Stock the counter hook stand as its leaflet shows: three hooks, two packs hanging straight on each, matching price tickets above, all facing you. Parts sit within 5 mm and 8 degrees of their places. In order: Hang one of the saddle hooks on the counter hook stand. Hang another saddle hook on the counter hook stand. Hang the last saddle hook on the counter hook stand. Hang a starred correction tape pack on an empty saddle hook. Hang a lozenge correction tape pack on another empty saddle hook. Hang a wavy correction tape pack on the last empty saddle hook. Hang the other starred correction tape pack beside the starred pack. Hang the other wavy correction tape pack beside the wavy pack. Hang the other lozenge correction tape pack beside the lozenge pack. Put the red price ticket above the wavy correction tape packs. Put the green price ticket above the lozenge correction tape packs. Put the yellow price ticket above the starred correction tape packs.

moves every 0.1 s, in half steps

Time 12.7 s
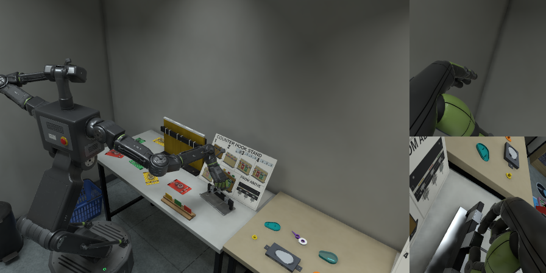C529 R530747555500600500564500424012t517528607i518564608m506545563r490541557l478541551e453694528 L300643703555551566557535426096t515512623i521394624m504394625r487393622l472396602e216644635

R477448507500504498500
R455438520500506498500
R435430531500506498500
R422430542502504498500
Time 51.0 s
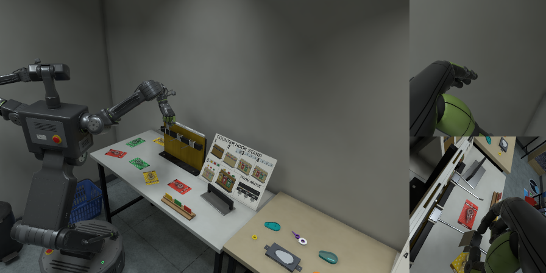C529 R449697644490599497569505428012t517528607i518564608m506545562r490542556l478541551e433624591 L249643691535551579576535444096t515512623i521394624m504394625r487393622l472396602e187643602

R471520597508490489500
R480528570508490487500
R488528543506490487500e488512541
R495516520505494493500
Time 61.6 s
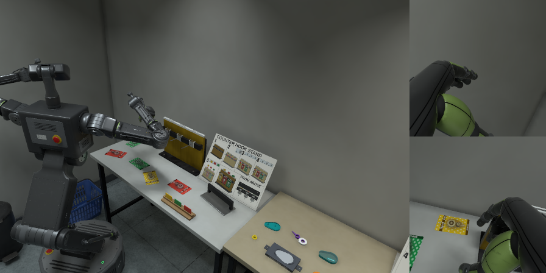C529 R410704671479592533576494565043t515507625i515586626m506543574r490540566l478539560e446689581 L249643691535551579575535444096t515512623i521394624m504394625r487393622l472396602e187643602

R494568590498478473500
R505574594494482473500
R514580591490486472500
R522582588485490474500
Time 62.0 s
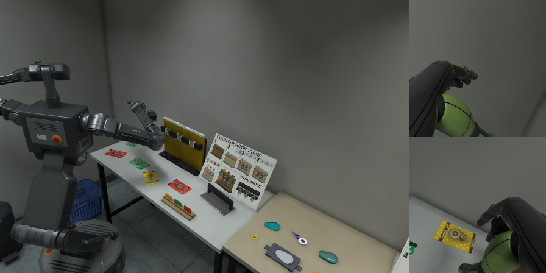C529 R411721691495597524564485576043t515507625i515586626m506543574r490540566l478539560e438701597 L249643691535551579576535444096t515512623i521394624m504394625r487393622l472396602e187643602

R529584583483492474500
R534586579479494473500
R536590576474498472500
R537588570467500473500e445502579
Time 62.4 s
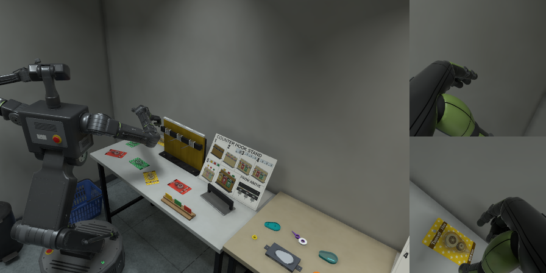C529 R418740708515599505557487581043t515507625i515586626m506543574r490540566l478539560e428706612 L249643691535551579576535444096t515512623i521394624m504394625r487393622l472396602e187643602

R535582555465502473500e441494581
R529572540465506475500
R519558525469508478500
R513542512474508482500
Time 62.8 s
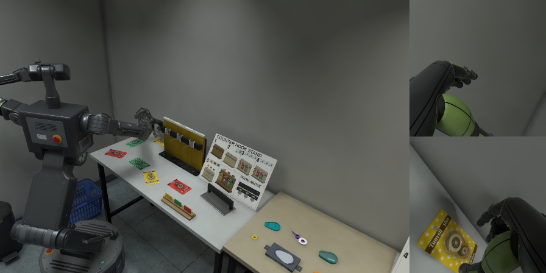C529 R423754716532592479558498582043t515507625i515586626m506543574r490540566l478539560e413705629 L249643691535551579576534444096t515512623i521394624m504394625r487393622l472396602e187643602

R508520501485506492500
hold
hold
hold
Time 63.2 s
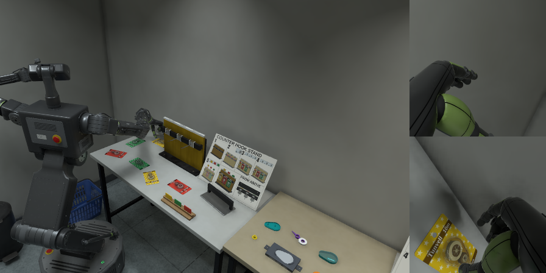C529 R424756716534591475559501581043t515507625i515586626m506543574r490540566l478539560e409704633 L249643691535551579575535444096t515512623i521394624m504394625r487393622l472396602e187643602

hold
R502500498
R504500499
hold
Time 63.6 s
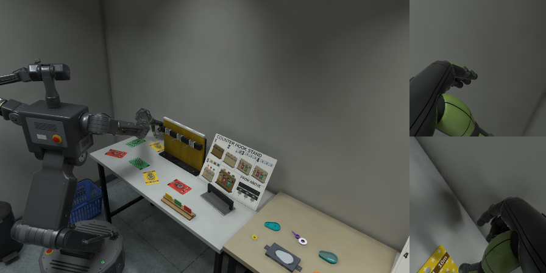C529 R424756716534591475559501580043t515507625i515586626m506543574r490540566l478539560e409704633 L249643691535551579575534444096t515512623i521394624m504394625r487393622l472396602e187643602

R502500498
hold
hold
R498494473500508498500
R491490448500516498500
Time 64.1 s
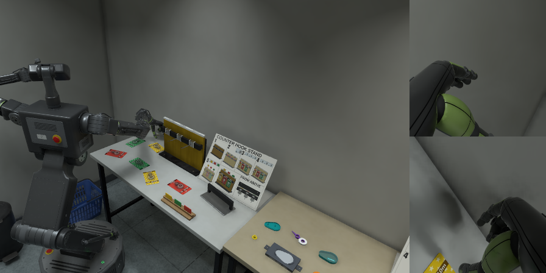C529 R424756714534590474561500579043t515507625i515586626m506543574r490540566l478539560e410705632 L249643691535551579576534444096t515512623i521394624m504394625r487393622l472396602e187643602

R485492429502522500500
R483496419500526500500
R486502427500524500500
R489504448500518500500
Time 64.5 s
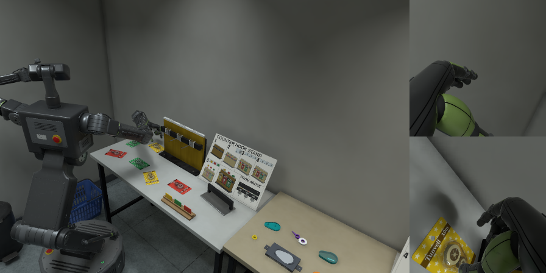C529 R420756698529591470574499567043t515507625i515586626m506543574r490540566l478539560e415709624 L249643691535551579575535444096t515512623i521394624m504394625r487393622l472396602e187643602

R494504473498510500500
R499500490
Re501494504
hold
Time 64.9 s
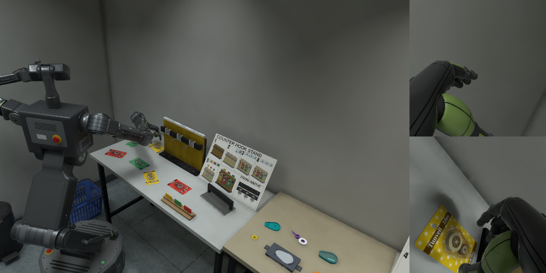C529 R419756695528590468577499564043t515507625i515586626m506543574r490540566l478539560e416710622 L249643691535551579575534444096t515512623i521394624m504394625r487393622l472396602e187643602

hold
R502514500
R502530502
R500532502
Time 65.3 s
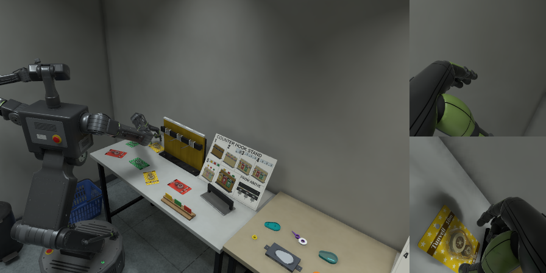C529 R420760695528590468577499564043t515507625i515586626m506543574r490540566l478539560e415711623 L249643691535551579575535444096t515512623i521394624m504394625r487393622l472396602e187643602

R500528500
R500526498
R502522498
R502512498
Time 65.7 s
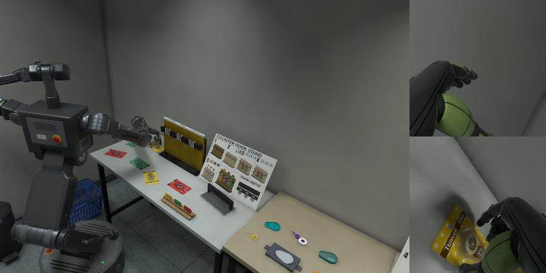C529 R420766695528590468577499564043t515507625i515586626m506543574r490540566l478539560e413713622 L249643691535551579575534444096t515512623i521394624m504394625r487393622l472396602e187643602

hold
R500498498500500502500
Rt500505500i500495500
R500498498t500512500i500489500
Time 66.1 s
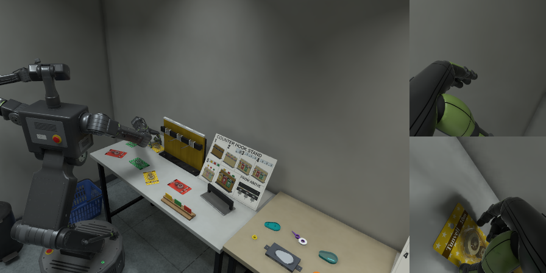C529 R420766695527591467577500564042t515508625i515586626m506543574r490540566l478539560e413713622 L249643691535551579575535444096t515512623i521394624m504394625r487393622l472396602e187643602

Ri500489500
Rt500510500i500488500
Rt500498500i500495500
Rt500502499i500495499m500500499r500500499l501500499
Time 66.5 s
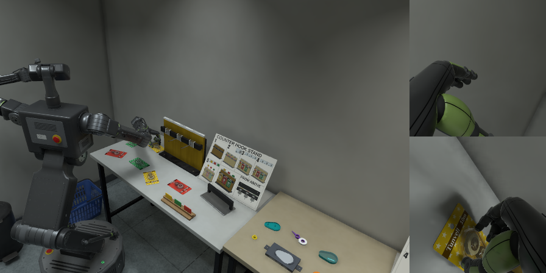C529 R420766695527591467577500564029t515516625i515576626m506543574r490540566l478539560e413713622 L249643691535551579575534444096t515512623i521394624m504394625r487393622l472396602e187643602

Rt501508498i501491498m500500497r500500497l501500497
Rt501514498i501490498
Rm500500497r500500497
Rt500515498i501487498m500500497r500500497l501500497
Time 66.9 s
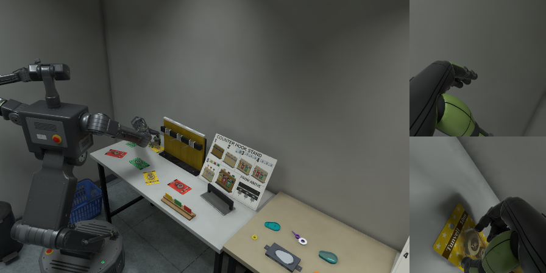C529 R420766695527591467577500564028t515516624i515575625m506544571r490540563l479539557e413713622 L249643691535551579575534444096t515512623i521394624m504394625r487393622l472396602e187643602

Rm500500497
Rm500500497r500500497
Rm500500497r500500497l500500498
hold
Rm500500497r500501497l500501498
R500498500
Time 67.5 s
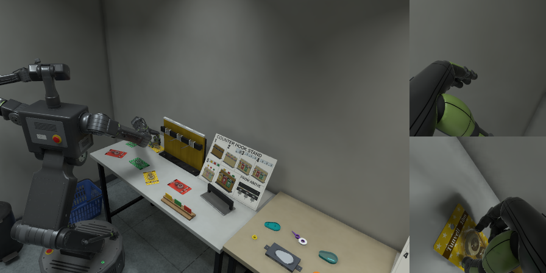C529 R420766695527591467577500564027t515517624i515575625m506544565r490540558l479540553e413713622 L249643691535551579575535444096t515512623i521394624m504394625r487393622l472396602e187643602

R500496500
Rt501514498m500501498r499501499l500501499
hold
hold
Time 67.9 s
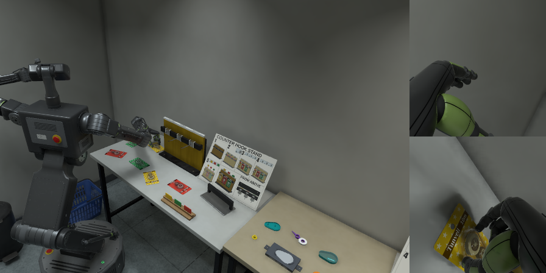C529 R419766696527591467577500564028t515517624i515575625m506545563r490541557l479541551e413713623 L249643691535551579575534444096t515512623i521394624m504394625r487393622l472396602e187643602

R500478498502502498500r500502499l500501499
R494456499508502499500
R478438501520506499500
R462428501533512498500e511494495
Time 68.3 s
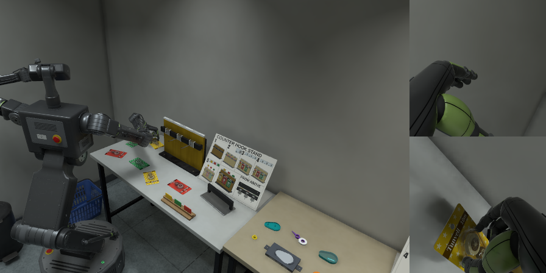C529 R416756696527593477579492561028t515517624i515575625m506545563r490543556l478542551e415712622 L249643691535551579575535444096t515512623i521394624m504394625r487393622l472396602e187643602

R448424497540518499500e505498497
R445426492544520502500
R452440485546522506500
R463456475543524508500
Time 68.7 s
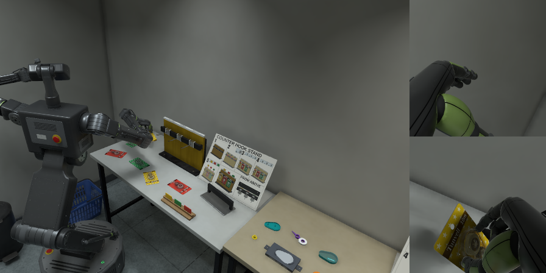C529 R404742695523597506588476542028t515517624i515575625m506545563r490543556l478542551e415713620 L249643691535551579575534444096t515512623i521394624m504394625r487393622l472396602e187643602

R476470468541524508500
R485480466539522507500
R495488465535520507500e475556458
R501496462531520506500e468562451
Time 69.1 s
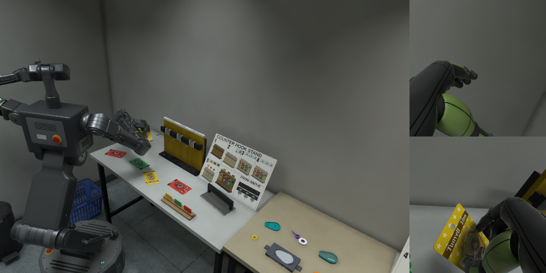C529 R401738689521593530594473520028t515517624i515575625m506545563r490543556l478542551e413722613 L249643691535551579575534444096t515512623i521394624m504394625r487393622l472396602e187643602

R507502452531522506500e485546445
R512504443537524507500e496538439
R515510433541526510500e490544422
R520512428541528510500e475550406
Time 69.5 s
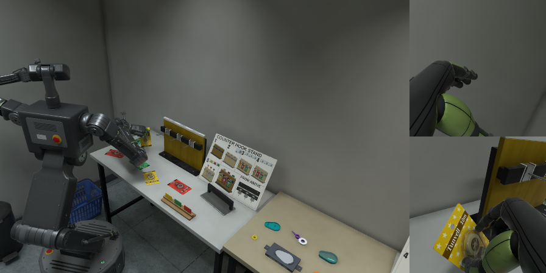C529 R404739677523582552597477494028t515517624i515575625m506545563r490543556l478542551e411732598 L249643691535551579575534444096t515512623i521394624m504394625r487393622l472396602e187643602

R523514422541530510500e458552395
R524516416541530510500e445550385
R524514416539530509500e437540386
R521510420535530509500e431528398
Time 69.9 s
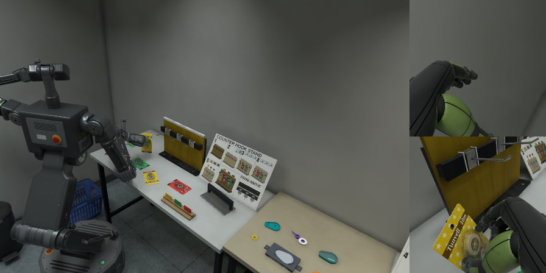C529 R409742660531566569594491467028t515517624i515575625m506545563r490543556l478542551e400742574 L249643691535551579575534444096t515512623i521394624m504394625r487393622l472396602e187643602

R513504435527528508500e433518426
R506500454519522507500e442512454
R503498478510512503500e465506479
Re489504494
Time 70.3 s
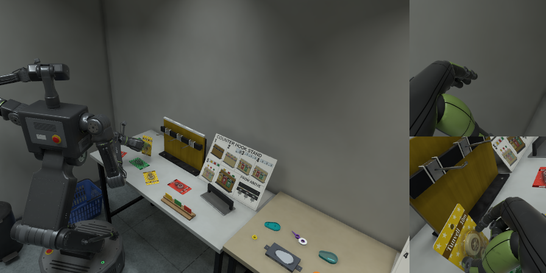C529 R410741651537558572589499455028t515517624i515575625m506545563r490543556l478542551e388745562 L249643691535551579576535444096t515512623i521394624m504394625r487393622l472396602e187643602

R502500500
hold
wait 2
R500502502
hold
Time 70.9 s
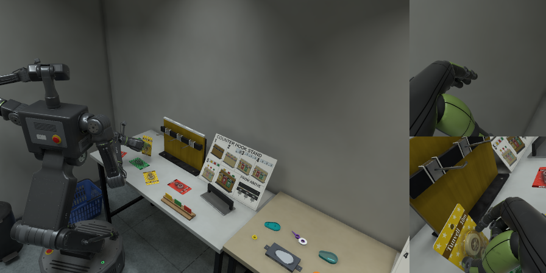C529 R410742652537559572589499454028t515517624i515575625m506545563r490543556l478542551e388745562 L249643691535551579576535444096t515512623i521394624m504394625r487393622l472396602e187643602

hold
R502500500
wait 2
R502494500 L502494500
R502482500e500482500 L502480500e500482500
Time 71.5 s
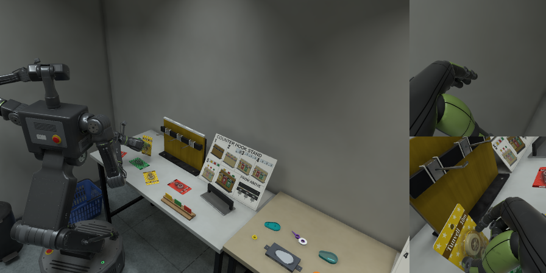C529 R410741652537559572589499454028t515517624i515575625m506545563r490543556l478542551e388745562 L249642691535551579576534444096t515512623i521394624m504394625r487393622l472396602e187643602

R502466500e500464500 L502464500e500464500
R502454500e500456502 L504452501e500454500
R502450500e499460504 L504450501e502452498
R502454500e499460504 L502454500e500458498
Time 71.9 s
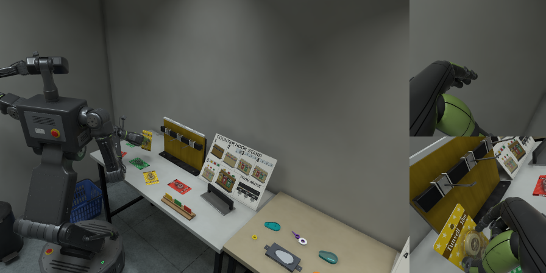C529 R410731652537559572589499454028t515517624i515575625m506545563r490543556l478542551e388737563 L249631691535551579576535444096t515512623i521394624m504394625r487393622l472396602e187633602

R502462500e500460500 L502460498e500464500
R502474500e501460494 L502472498e497470504
Re501476494
hold
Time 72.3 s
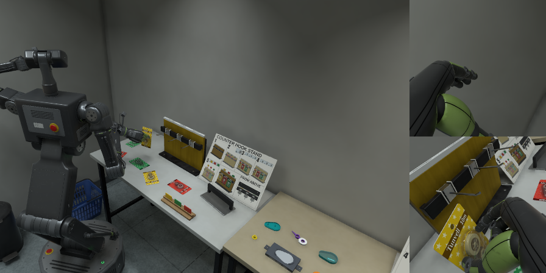C529 R410727652537559572589499454028t515517624i515575625m506545563r490543556l478542551e388729562 L249627691535551579575534444096t515512623i521394624m504394625r487393622l472396602e187627602

hold
hold
hold
R502498498 B500501498
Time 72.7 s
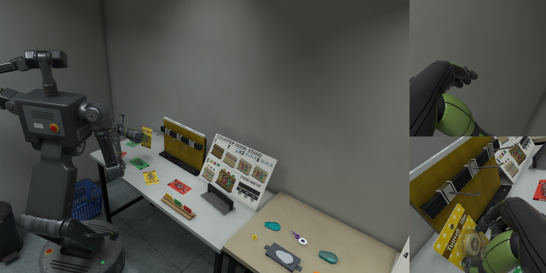C529 R410726652537559572589499454028t515517624i515575625m506545563r490543556l478542551e388729562 L249627691535551579575534444096t515512623i521394624m504394625r487393622l472396602e187628602

B498505488
B496511472
B495518455
B493522444
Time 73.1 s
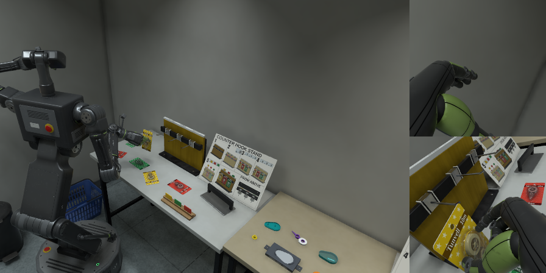C529 R413727641544559568584499446028t515517624i515575625m506545563r490543556l478542551e382729555 L256627696542551575569535437096t515512623i521394624m504394625r487393622l472396602e185627611

R494496499500500500500 B493523441
B494522446
B495517457
B496510474
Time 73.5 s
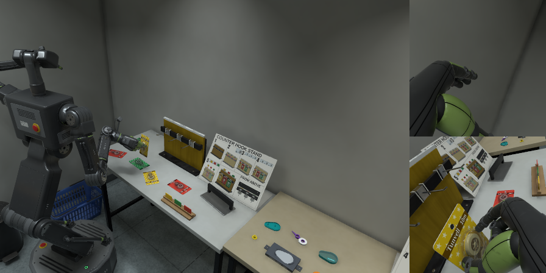C529 R411726625554559560575499434028t515517624i515575625m506545563r490543556l478542551e369729543 L265627703553551567559534427096t515512623i521394624m504394625r487393622l472396602e184627631

R508502499
hold
hold
hold
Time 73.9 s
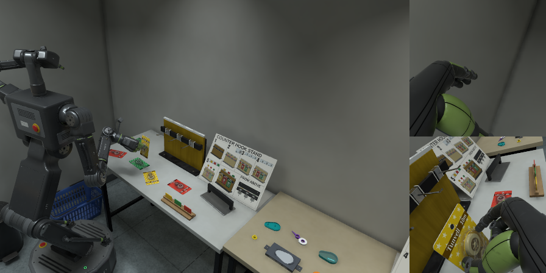C529 R413727623554559560574499433028t515517624i515575625m506545563r490543556l478542551e368729542 L267627702553551567559535427096t515512623i521394624m504394625r487393622l472396602e184627632

hold
hold
hold
hold
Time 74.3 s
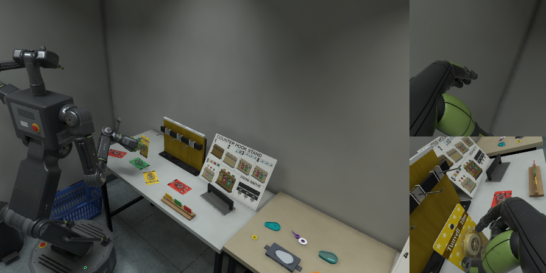C529 R412726624554559560574499433028t515517624i515575625m506545563r490543556l478542551e368729542 L266627703554551567559534427096t515512623i521394624m504394625r487393622l472396602e183628632

hold
R514498512e490504515
R529496526500500498500e485508532
R541496538e500506542
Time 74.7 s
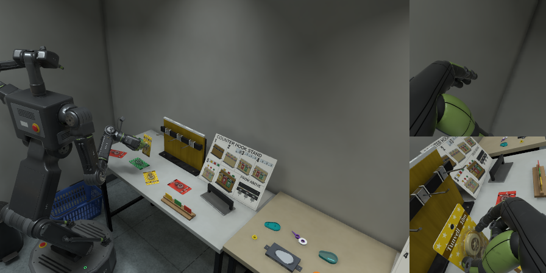C529 R416726628555558560574499433028t515517624i515575625m506545563r490543556l478542551e366730546 L266627703554551567559534427096t515512623i521394624m504394625r487393622l472396602e183627632

R547498543e518502547
R543500538e523500541
R532500529502500502500e518498531
R518500515
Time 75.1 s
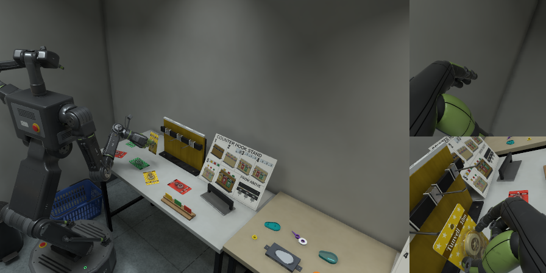C529 R424726636554559560574500433028t515517624i515575625m506545563r490543556l478542551e370731555 L266627703554551567559535427096t515512623i521394624m504394625r487393622l472396602e183628632

hold
hold
hold
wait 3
R501498496
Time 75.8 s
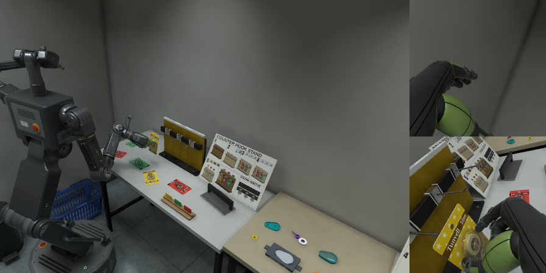C529 R424726636554559560574500433028t515517624i515575625m506545563r490543556l478542551e370730555 L266627703554551567559534427096t515512623i521394624m504394625r487393622l472396602e183627632

hold
hold
hold
R503502508500498502500
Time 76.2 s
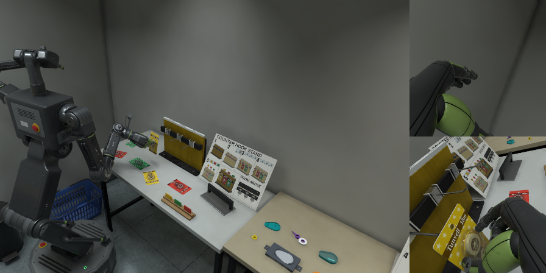C529 R424726636554559560575500433028t515517624i515575625m506545563r490543556l478542551e370730555 L266627703554551567559534427096t515512623i521394624m504394625r487393622l472396602e183627632

R504506517
R506508513500498500500
R507506509
R507504505
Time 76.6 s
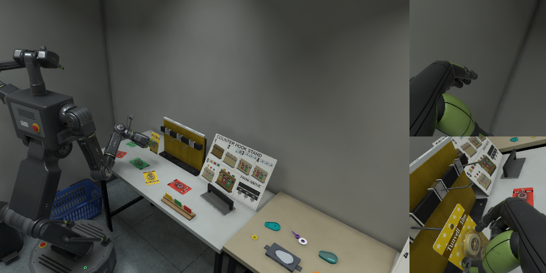C529 R425728639553559561575500434028t515517624i515575625m506545563r490543556l478542551e370730557 L266627703554551567559534427096t515512623i521394624m504394625r487393622l472396602e183627632

R506502503
R506502503
R505502505
R505504505
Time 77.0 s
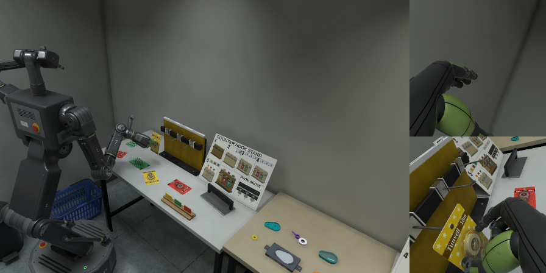C529 R426729640553559561575500434028t515517624i515575625m506545563r490543556l478542551e371730558 L266627703554551567559534427096t515512623i521394624m504394625r487393622l472396602e183627632

R505504505
R506502503
hold
hold
hold
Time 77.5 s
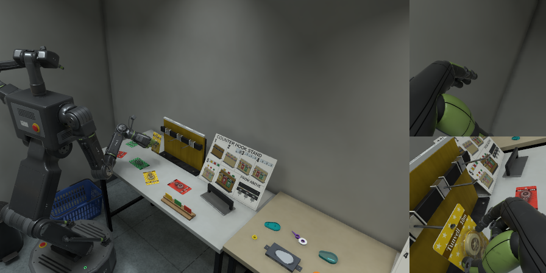C529 R427729641553559561575500434028t515517624i515575625m506545563r490543556l478542551e371730559 L266627703554551567559534427096t515512623i521394624m504394625r487393622l472396602e183627632

R504504503505500497500
R509510509507500495500
R516510516509500493500
R521506521511500491500
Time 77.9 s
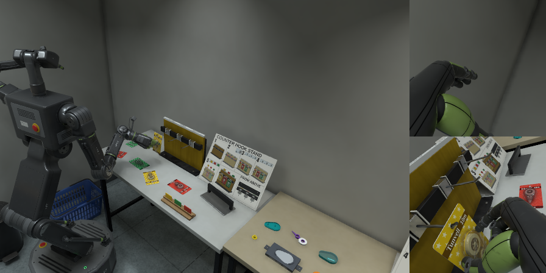C529 R429731644555554563575500434028t515517624i515575625m506545563r490543556l478542551e371730559 L266627703554551567559534427096t515512623i521394624m504394625r487393622l472396602e183627632

R523502521512500489500
R521502521512500489500e513496508
R521504523511500491500e515496510
R521504521511500491500
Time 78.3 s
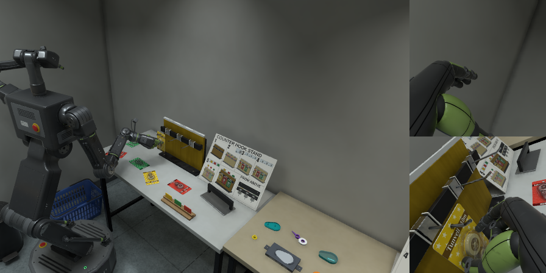C529 R434732649559544568575500434028t515517624i515575625m506545563r490543556l478542551e373730561 L266627703554551567559535427096t515512623i521394624m504394625r487393622l472396602e183627632

R521502521511500491500
R520502519509500491500
R511502510507500495500t500513498i502486497
R504500503
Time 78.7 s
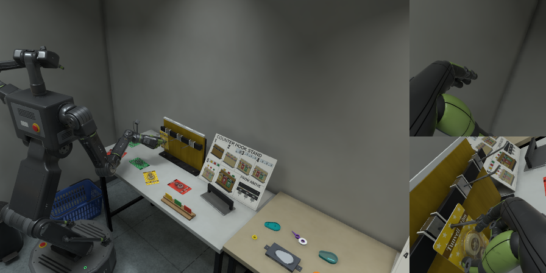C529 R438732654561536570575500434028t515517624i515575625m506545563r490543556l478542551e375729564 L266627703554551567559534427096t515512623i521394624m504394625r487393622l472396602e183627632

hold
hold
R501500496
R501502496502498498500t500510499i501490499
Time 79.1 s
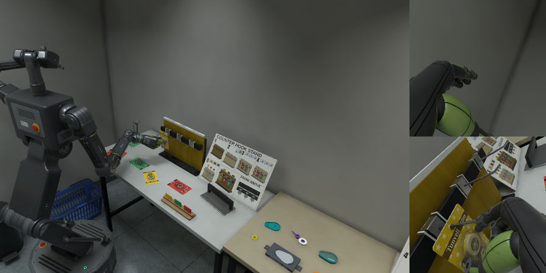C529 R438732654561536570575501434028t514517624i515574625m506545563r490543556l478542551e374729564 L266627703554551567559534427096t515512623i521394624m504394625r487393622l472396602e183627632

Rt500503500i500497500
Rt500499500i500501500
Rt500497500i500503500
Rt500495500i500505500
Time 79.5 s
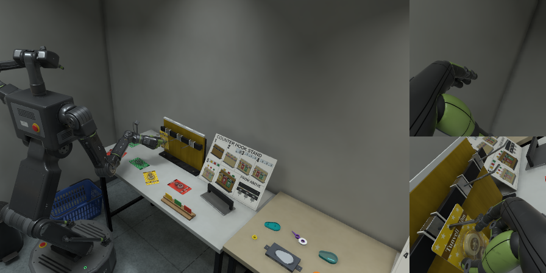C529 R438733654561535571576501435031t515515624i515576625m506545563r490543556l478542551e375729563 L266627703554551567559534427096t515512623i521394624m504394625r487393622l472396602e183627632

Rt500493500i500508500m500499505r500498504l500498504
Rt500496500i500506500m500498507r500499504l500499503
Rt500499500m500499509r500498507l501498506
R499498496m500500506r500500504l501499503
